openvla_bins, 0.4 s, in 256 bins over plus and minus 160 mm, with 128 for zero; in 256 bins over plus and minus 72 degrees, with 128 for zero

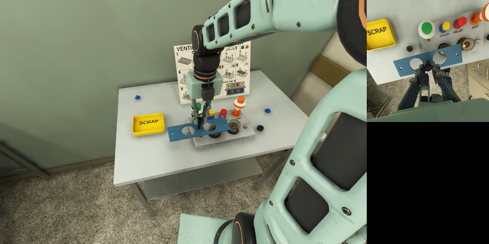R 63 -15 595, 1 66 75, 97 -18 15, 21. Base. Camera 610, 0 -66 -75

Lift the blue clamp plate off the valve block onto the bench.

57 158 123 128 128 128 18 128 128 128
